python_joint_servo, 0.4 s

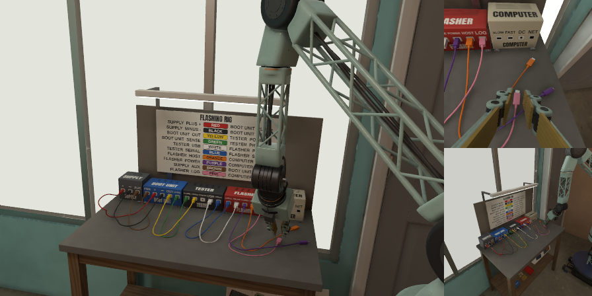R joints 46 47 135 58 -36 2, 353 -572 58, -15 -55 -82, -97 26 1, 26. Torso joints 149. Camera 386 554 694, 16 -94 -28, -98 -18 4
arm.servo_j([0.800, 0.821, 2.347, 1.009, -0.623, 0.031])
arm.gripper.move(0.026)
torso.move(0.149)

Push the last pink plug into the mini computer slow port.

arm.servo_j([0.803, 0.869, 2.349, 0.929, -0.653, 0.103])
